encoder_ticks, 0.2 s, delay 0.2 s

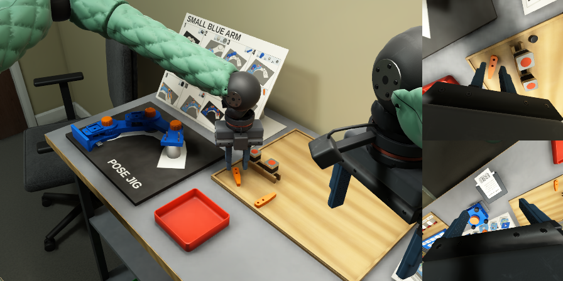R joints 112 71 -86 131 -69 103 -99, 526 -331 299, 0 0 -100, 32 95 0, 110. L joints 104 34 -114 108 97 -72 -59, 733 77 45, 0 0 -100, 77 -63 0, 30. Torso joints 607. Base. Camera 160 -435 663, 56 59 -58, 73 -68 1
3317,2859,1066,3543,1264,3221,924,110,3237,2432,756,3271,3149,1232,1377,30,607,0,0,2048

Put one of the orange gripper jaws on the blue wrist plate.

3317,2859,1066,3543,1264,3221,924,110,3227,2430,743,3269,3136,1251,1389,30,607,0,0,2048
